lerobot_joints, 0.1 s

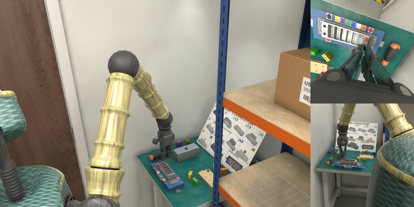R joints 144 11 -25 109 11 -34 35, 645 -508 94, 0 0 -100, 94 34 0, 7. Torso joints 562. Camera -611 -377 1009, 90 -6 -43, -10 -99 -6
{"j1.pos": 144.0, "j2.pos": 11.3, "j3.pos": -25.0, "j4.pos": 108.8, "j5.pos": 11.0, "j6.pos": -34.5, "j7.pos": 34.5, "grip.pos": 7, "t1.pos": 562.3}

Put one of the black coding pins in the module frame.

{"j1.pos": 143.7, "j2.pos": 11.5, "j3.pos": -24.9, "j4.pos": 108.8, "j5.pos": 11.0, "j6.pos": -34.2, "j7.pos": 34.5, "grip.pos": 0, "t1.pos": 562.2}
